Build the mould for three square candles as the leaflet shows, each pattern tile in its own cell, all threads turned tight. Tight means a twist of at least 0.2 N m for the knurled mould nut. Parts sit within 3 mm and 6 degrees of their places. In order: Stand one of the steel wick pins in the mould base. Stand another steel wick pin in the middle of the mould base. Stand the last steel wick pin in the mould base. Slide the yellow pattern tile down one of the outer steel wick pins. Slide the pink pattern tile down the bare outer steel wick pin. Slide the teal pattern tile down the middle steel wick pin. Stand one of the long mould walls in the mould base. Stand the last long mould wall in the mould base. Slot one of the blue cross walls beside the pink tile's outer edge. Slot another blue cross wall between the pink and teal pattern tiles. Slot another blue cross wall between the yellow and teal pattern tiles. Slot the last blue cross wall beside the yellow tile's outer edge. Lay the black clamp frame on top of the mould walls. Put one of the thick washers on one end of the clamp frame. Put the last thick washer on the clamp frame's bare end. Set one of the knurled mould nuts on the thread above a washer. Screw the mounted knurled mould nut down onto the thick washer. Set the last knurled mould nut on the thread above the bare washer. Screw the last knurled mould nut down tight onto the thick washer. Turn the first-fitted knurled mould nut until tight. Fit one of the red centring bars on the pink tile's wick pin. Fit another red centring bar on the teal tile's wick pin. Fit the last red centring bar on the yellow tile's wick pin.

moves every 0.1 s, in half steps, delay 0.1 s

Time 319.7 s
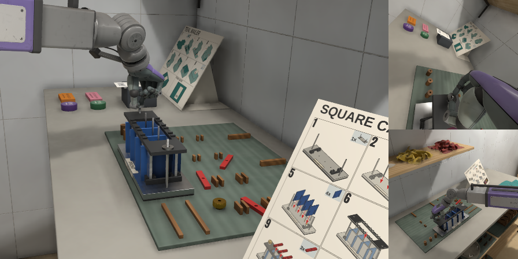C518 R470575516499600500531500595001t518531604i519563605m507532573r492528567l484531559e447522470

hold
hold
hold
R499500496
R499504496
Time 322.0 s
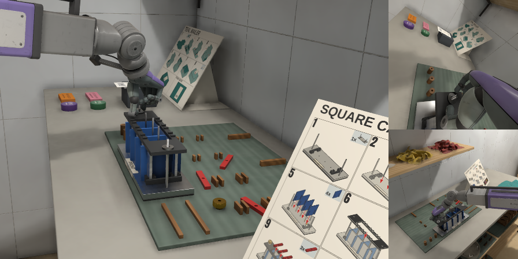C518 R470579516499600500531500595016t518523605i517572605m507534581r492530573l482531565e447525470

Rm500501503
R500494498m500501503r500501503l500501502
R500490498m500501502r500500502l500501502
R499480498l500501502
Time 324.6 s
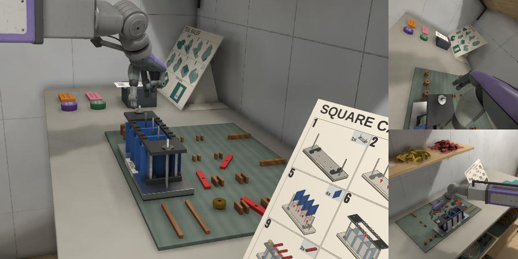C518 R473566511499600500528500596077t515502622i524595622m506592623r491531579l482532570e451514465

R555484413500486500500t500510500i500491501m500489500
R561492406500484500500t500508500i500490501m500489500
R559498406500484500500t500506500i500489500m500495500
R559504406500484500500t500505500i500489500m500495500
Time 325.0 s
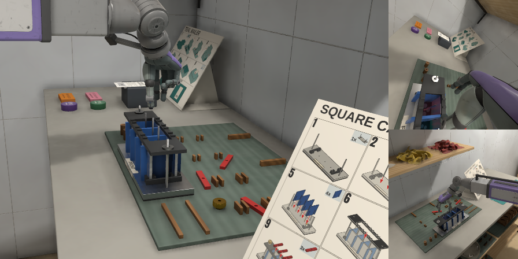C518 R484564494500600501518499598053t515513622i524584623m506578623r491531579l482532570e463513450

R556512409498484500500t500505500i500491500m500497500
R556518411498484500500t500505500i500497500
R555524415498486500500t500499500i500498500m500497500
R554530417500486500500t501513497i499490499m500490498r500499497l501499498
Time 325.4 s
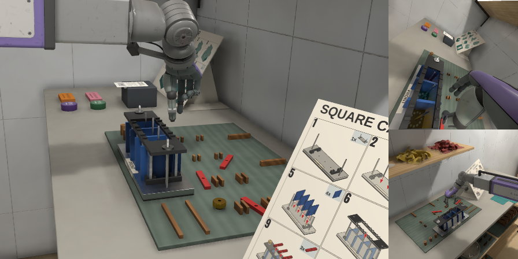C518 R497567474500600501506499600041t515519622i524575623m506574623r491531579l482532570e476516436

R552538416500486500500t500498500i500499500m501500500r500500499l500500501
R552546416498486500500t500501500m500502500
R552550418498486500500m500505501
R552554418498486500500
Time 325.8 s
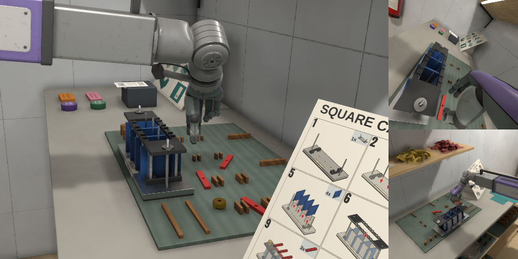C518 R508577457500600501496499600037t515521622i524573623m506573623r491531578l482532570e489524423

R549554422500488500500
R542550432498490500500
R532544446498492500500
R519532466498494500500
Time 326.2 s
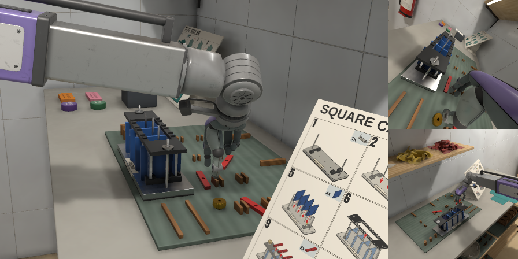C518 R516586445500600500489500599038t515521622i524574623m506574623r491531578l482532570e499533412

R508520484
R501508494
hold
hold
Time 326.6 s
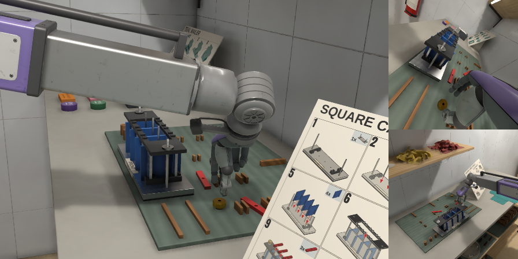C518 R518590442500600500487500599038t515521622i524574623m506574623r491531578l482532570e501535411

hold
hold
R498506500
R498516500
R498528500
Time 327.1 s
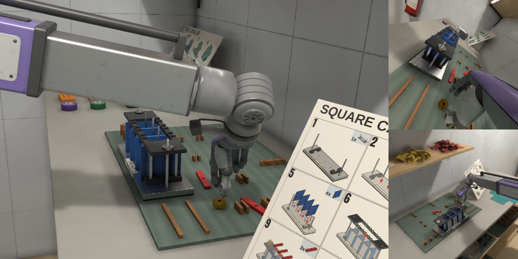C518 R518592442500600500487500599038t515521622i524574623m506574623r491531578l482532570e501536411

R498534500
R498534500
R498530500
R499520498
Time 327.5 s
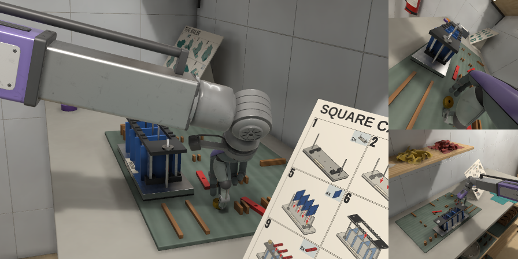C518 R518599442500600500487500599038t515521622i524574623m506574623r491531578l482532570e501543411

R499510498
hold
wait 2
Rt500504500i500496500m500496500
Rt500505500i500494500m500495500
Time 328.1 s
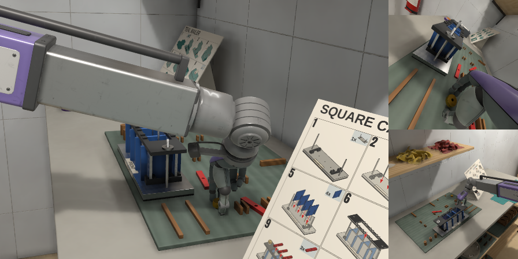C518 R518600442500600500487500599038t515521622i524574623m506574623r491531578l482532570e501544411

Rt500505500i500494500m500495500
Rt500504500i500494500m500495500
Rt500504500i500494500m500495500
Rt500504500i500494500m500495500
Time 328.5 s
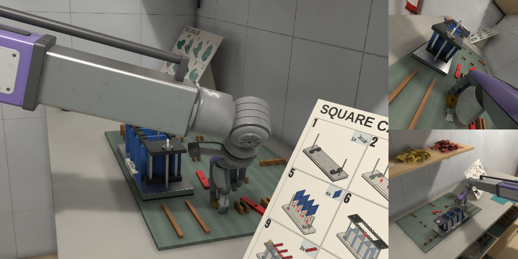C518 R518600442500600500487500599026t515526622i524566623m506567623r491531578l482532570e501544411

Rt500505500i500494499m500495500
R500500500t500501500i500499500m500494500
Rt500505499i499498500m500498499l501500500
Rt501511497i499495499m500496498r500499496l501500497
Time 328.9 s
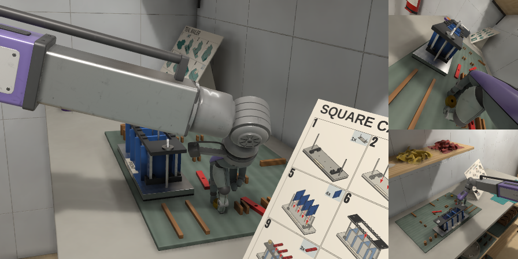C518 R518600442500600500487500599022t515526623i524563623m506563624r491531578l482532570e501544411

Rt501517494i499492498m500494496l502499496
Rt501517494i499492498r500499496
Rt501517494i499491498m499492497r500499496l502499496
Rt501516495i498491498r500499496l501499496
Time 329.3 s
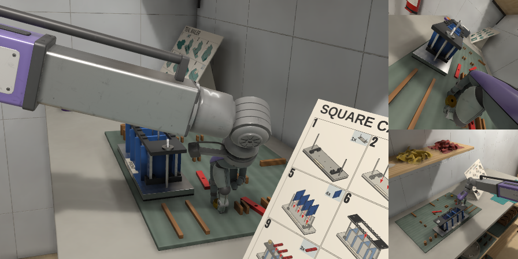C518 R518600442500600500487500599020t515528622i524563623m506563622r492530574l483531566e501544411

Rr500499496l501499496
Rm500492497r500499496l501500496
Rr500499496l501500497
Rr500499496l501500497
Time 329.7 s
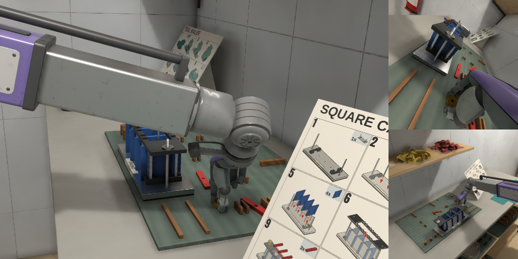C518 R518600442500600500487500599019t515528622i524562623m506563623r492529569l484530560e501544411

R498494500r500499496l500500498
R498488500
R497472503r500500496l500501499
R494456509500498500500
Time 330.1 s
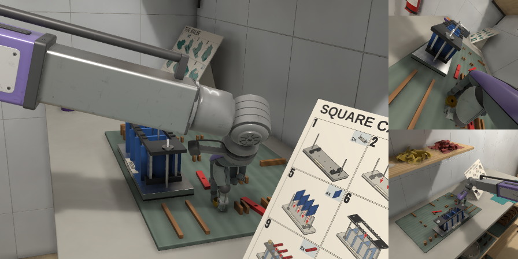C518 R518598442500600500487500599019t515528622i524562623m506563623r492528567l483530558e501542411

R485436519500496500500
R478426529500494500500
R471416542502492500500
R467416549502490500500r500501497l501500500
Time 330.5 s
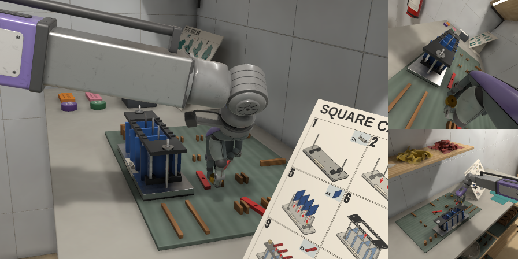C518 R514584448500600500483500599019t515528622i524562623m506563623r492528565l483531557e498530416

R461424556500490500500
R457434561500490500500
R453448570500488500500
R450462576502486500500
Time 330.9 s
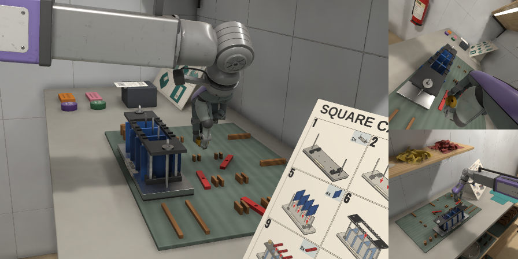C518 R506570461501600500476500597019t515528622i524562623m506563623r492529564l483531556e492518428

R446470581502486500500
R444474583502486500500
R444478583500484500500
R443480585500484502500
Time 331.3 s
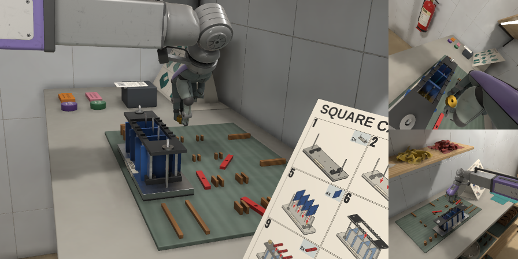C518 R495565478501600500466501594019t515528622i524562623m506563623r492529564l483531556e484514443

R444482583501486502500
R444486583502486500500
R443492585502486500500
R443496585502484500500
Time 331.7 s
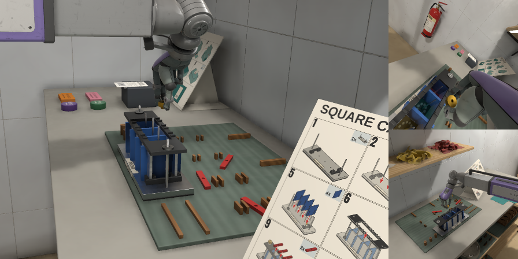C518 R482563497500600500455500589019t515528622i524562623m506563623r492529564l483531556e477512459

R444500583502484500500
R447504579502486500500
R454510567502488500500
R464514553502490500500
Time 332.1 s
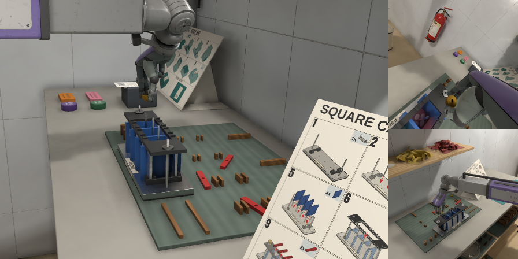C518 R472565513500600500446500584019t515528622i524562623m506563623r492529564l483531556e471513474

R477514531
R488510514
R495504503
hold
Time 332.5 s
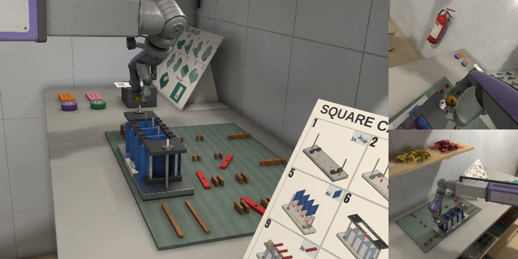C518 R469567516500600500445500584019t515528622i524562623m506563623r492529564l483531556e469515478

R499498498
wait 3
R499500498
R499502498
R497506497
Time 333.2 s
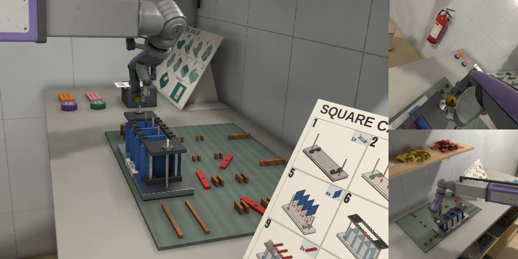C518 R469567516500600500445500584019t515528622i524562623m506563623r492529564l483531556e468516478

R497508497
R497508497498498501500
R499508498
R500506498500500500500
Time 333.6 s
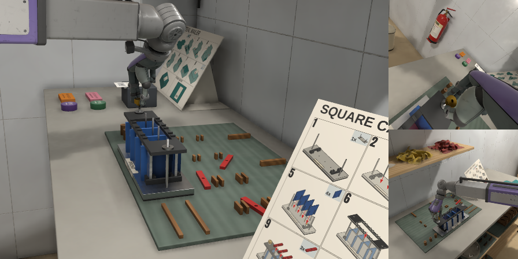C518 R469569516499600499445500583019t515528622i524562623m506563623r492529564l483531556e469518479

R499504498
R499500498
hold
hold
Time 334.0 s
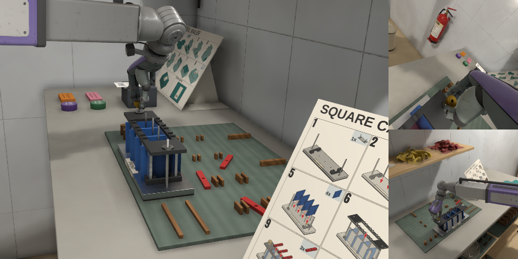C518 R469570516500600500445500584019t515528622i524562623m506563623r492529564l483531556e468518479

hold
R500500498
R499504498
R499508498
R499508498500508500500
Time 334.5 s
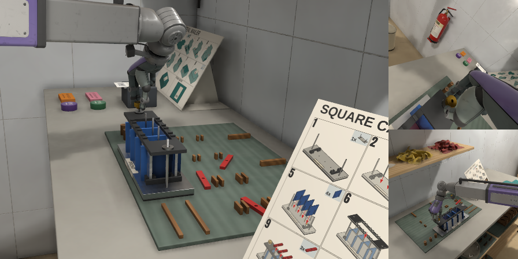C518 R469572516500600500445500584019t515528622i524562623m506563623r492529564l483531556e468519479

R500504498500546500500
R500500498500588500500
R500498498500610498500
R502498499500616498500
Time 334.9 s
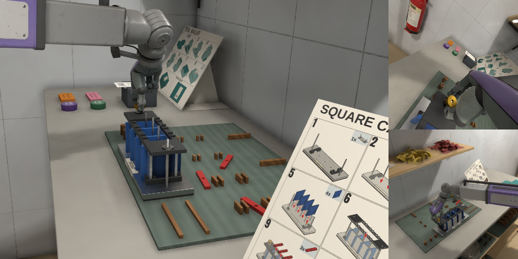C518 R469572517499600499492501600019t514528622i524561623m506563623r492529564l483531556e457520473

R503498497500618498500
R503498497500618498500
R501498496501614496500
R501498496501614496500
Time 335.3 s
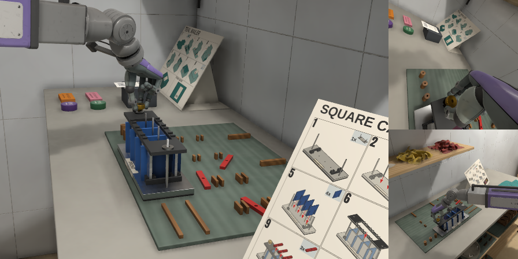C518 R469572517498600500567502574019t514528622i524561623m506563623r492529564l483531556e438519475

R501498496501614496500
R503498497499616498500
R501498496499618498500t503517494i499493498l500500501
R501498494499620498500
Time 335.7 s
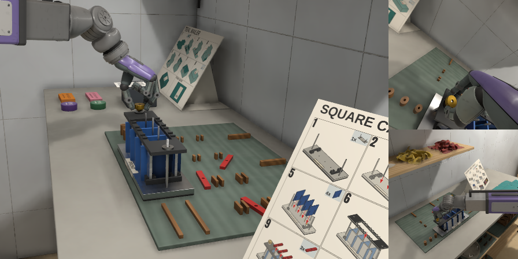C518 R470572516499600501600501504019t514528622i524562623m506563623r492529564l483531556e429520490

R501498494499618498500
R501498494498618500500
R501498496498620501500
R501496496498616501500
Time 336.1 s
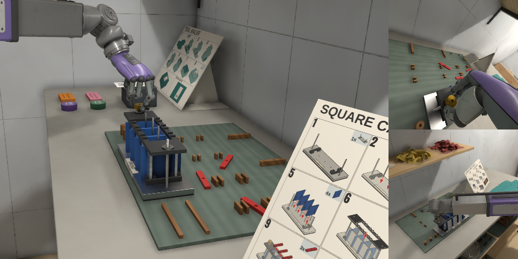C518 R470573516501600502564501423019t515528622i524562623m506563623r492529564l483531556e434520510

R501496496496578501500
hold
R501496496498508501500
hold
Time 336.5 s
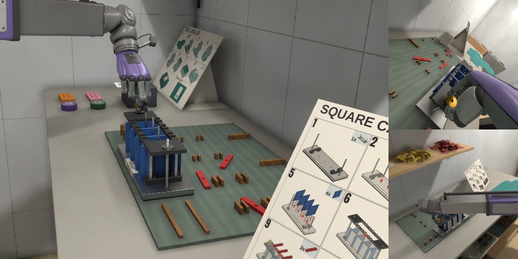C518 R470572516501600500543500410020t515528622i524562623m506563623r492529564l483531556e441520517

hold
Rt502510498i499496499m500496499r500500499
Rt500501500i500499500m500499500r500500499l501500500
Rt500499500i500501500m500501500r499500500l500500499
Rr499500500l499500500
Rt500500499i500501500m500501500r500501500l500500501
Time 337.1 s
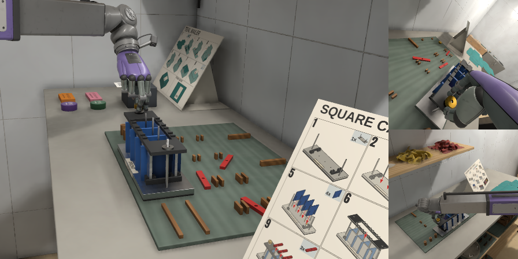C518 R470572516500600500543500410023t514525622i524562623m506564623r492529564l482531556e441520518

R499498498i500502500m500502500r501500500
Rt501497500i500505500m500505500l501500500
Rt501494500i500508500m500508500r500500503l500501504
Rt501495500i500508500m500507500r499501506l500501506
Rt500499500r499501506l500501510
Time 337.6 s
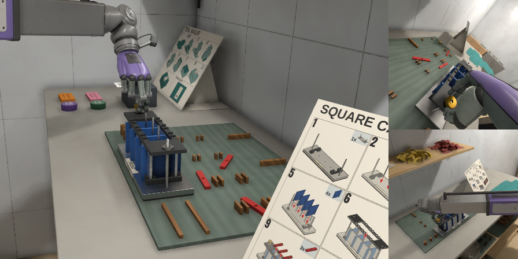C518 R470572516500600500543500410035t515520622i524570623m506571623r492529567l482531559e441520518

Rl500500506
Rt500502500r499501503
R500494498r499501503l500500505
R500486498
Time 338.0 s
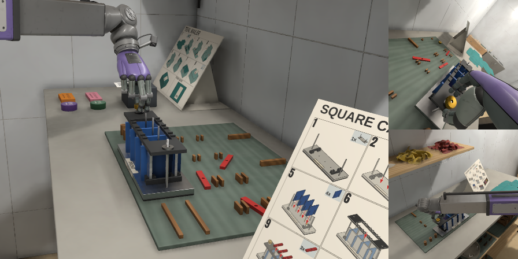C518 R470572516500600500543500410036t515522622i524572623m506573623r491531573l482531566e441520518

R499478498r500501503
R499474496r500500502l501501502
R499478498r500500502l501501502
hold
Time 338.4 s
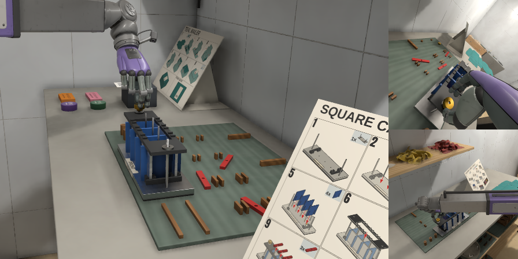C518 R470568515500600500543500410036t515522622i524572623m506573623r491531577l482532569e441516517

Rr500500501
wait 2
R499498498t500503500i500499500m500497500
R496498499502492500500t500506500i500495500m500493500
R498498500502454500500t500509500i500492500m500490500
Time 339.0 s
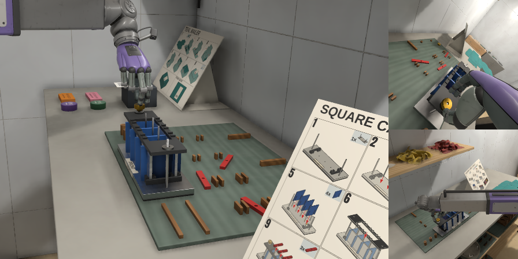C518 R470568516500600500543500410033t515523622i524572623m506571623r491532578l482532570e441516517

R498498500500414500500t500510500i500490500m500495500
R499498498500388500500t500504500i500497500m500495500
R499496496500382500500t500503500i500496500m500497500
R499496496500382498500t500503499i499498500m500497499
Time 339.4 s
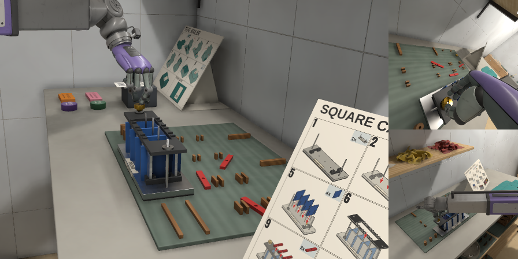C518 R469568516499600500587501450016t515532622i524564623m506563623r491532578l482532570e430516503

R499498496502382499500t501513495i499493498m500493497r500499496l501500498
R499498498502382499500t500501500i500499500m500499500r500499500l500501501
R499498496502382500500t500504499i500498500m500497500r500500499l501500500
R499498496502382500500t499494503i500504501m500503502r500500501l500501502
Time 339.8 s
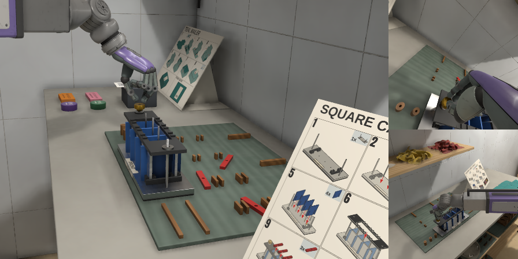C518 R469568516499600499596501529006t516538620i524559622m506559622r491531577l482532569e431515482

R501498496504382501500t500499500i500501500m500501500
R503496497504384501500t500496501m500502500
R502496499504382501500m500501500
R502498499504380501500t500498501
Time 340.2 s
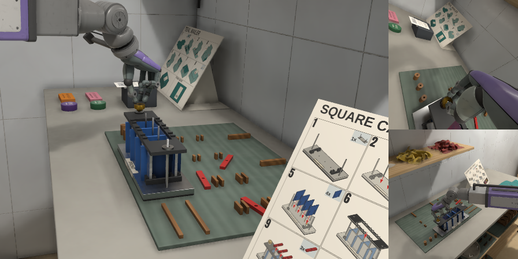C518 R469568516500600498535502594011t515535621i524561622m506560622r491531578l482532570e445515472

R500498498503382503500
R500498498503382503500
R500498498501388502500
R503508497501428502500
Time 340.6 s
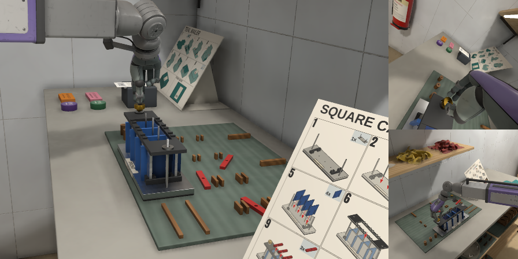C518 R469568516501600499465501594012t515534622i524561622m506561623r491531578l482532570e465516476

R501518496501476504500
R499516498500540502500
R499512498500588502500t500501500i500503501
R499512498500614500500t501505499i500501500m500497499r500500498l501500499
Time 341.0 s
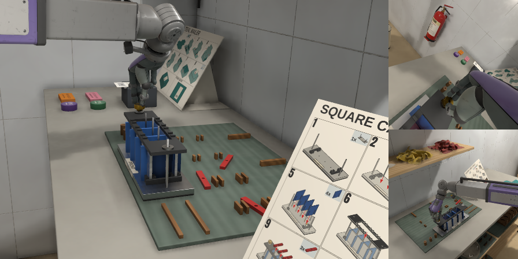C518 R469569516501600499462501593012t514534621i524561622m506561623r491531578l482532570e462517475

R499512498500620500500t502511497i499497499m500495498r500499496l501499496
R500512498500618500500t503514495i499494498m500493497l502499496
R500512498502614500500t503515494i499494498m499491497r500499496l502499496
R499512498500614498500r500499496l502500496
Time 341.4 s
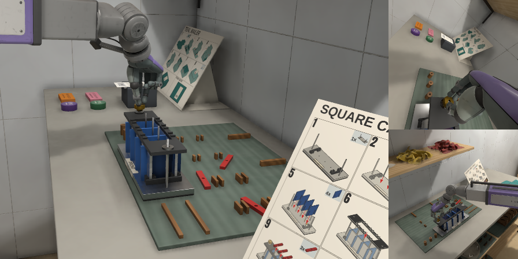C518 R469569516499600499542501591009t514537621i523559622m507562622r492530575l483531567e442517472

R498510500500614498500t503517493i499495499m499490496r500499496l501499496
R500510500500616498500r500499496l501499496
R502510500500618500500r500499496l501499496
R502510499498618500500t502516494i499496499m500490497r500499496
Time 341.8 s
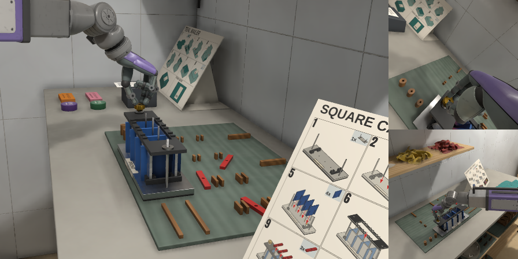C518 R469569516499600500597501525008t515537621i523559622m506561622r492529570l484530561e429517485

R502510499498620500500t502514495m500491497r500499496l500500498
R502510499498620500500t502513495i500497499r500499496l500500498
R502510499498620500500t502511496i500498500m499493498r500500496
R502510499498622500500t501510497i500499500m499494498l500501499
